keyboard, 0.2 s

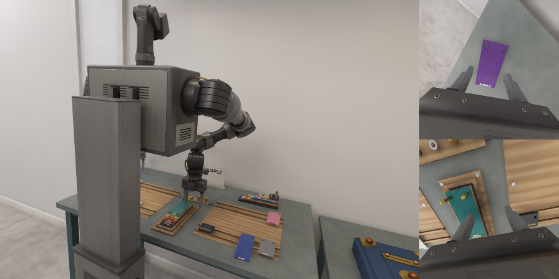R -41 514 963, 0 100 1, 93 0 -37, 68. L -467 542 1458, 0 100 0, 100 0 0, 68. Base. Camera 1437, 1 21 98, 100 -7 0

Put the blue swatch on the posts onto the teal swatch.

R> d45 s17
